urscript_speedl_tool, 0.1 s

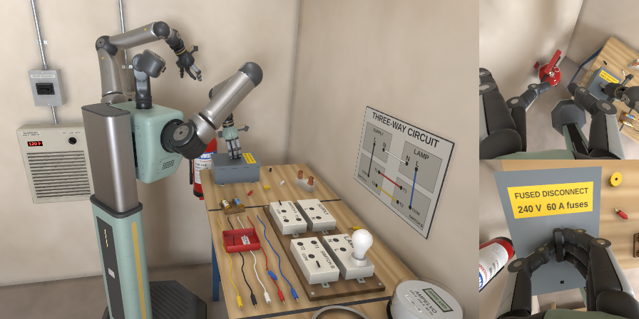R -10 600 1529, 22 97 -6, 19 -10 -98, 10, tips 0 -14 144, 23 14 147, 0 14 147, -23 13 147. L -216 263 1741, 42 84 36, 66 -1 -75, 27, tips 0 24 145, 23 -102 130, 0 -21 146, -23 -102 130. Base. Camera 721, 1 38 93, 100 -2 0

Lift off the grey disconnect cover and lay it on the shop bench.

speedl(in_tool([0.073, 0.006, -0.110, 0.04, 0.02, -0.23]), a=5) # right
rq_move(255) # right
set_thumb([0.000, 0.000, 0.000]) # right
set_index([0.000, 0.000, 0.000]) # right
set_middle([0.000, 0.000, 0.000]) # right
set_ring([0.000, 0.000, 0.000]) # right
speedl(in_tool([0.000, 0.000, 0.000, 0.00, 0.00, 0.00]), a=5) # left
rq_move(199) # left
set_thumb([0.000, 0.000, 0.000]) # left
set_index([0.000, 0.000, 0.000]) # left
set_middle([0.000, 0.000, 0.000]) # left
set_ring([0.000, 0.000, 0.000]) # left
set_base([0.000, 0.000, 0.00])
